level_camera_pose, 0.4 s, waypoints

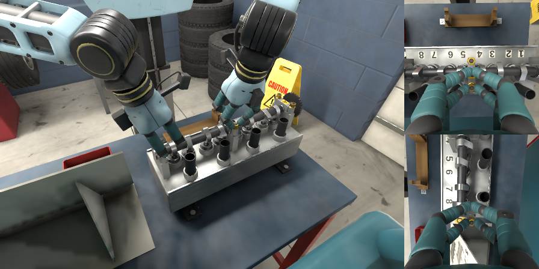R -69 315 328, 25 96 15, 51 0 -86, 0, tips 19 -6 128, 19 5 128, -19 11 130, -19 -11 130. L 70 317 420, -13 96 26, 89 0 45, 0, tips 19 6 128, 19 -5 127, -19 -11 130, -19 12 131. Base. Camera 509, 0 66 75, 100 0 0
R483579332525596515551500414000t500500500i500500500m500500500r500500500 L518579355487596526589500545000t500500500i500500500m500500500r500500500 B500500500

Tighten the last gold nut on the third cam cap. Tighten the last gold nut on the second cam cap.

R483579328527596489461500408005t500496501i500504501m500495498r500505498 L521579355513596526590500456000i500502499m500510495r500489495
